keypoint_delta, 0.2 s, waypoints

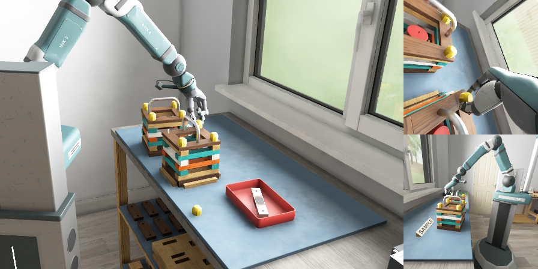R 5 535 1409, 15 96 -24, 57 11 81, 14, tips 16 26 125, 15 66 126, 6 44 74. Base. Camera 714, 1 38 92, 100 -3 0

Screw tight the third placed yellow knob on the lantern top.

R520497490466509533457506505t500510497i501490497m500500499 B500500500
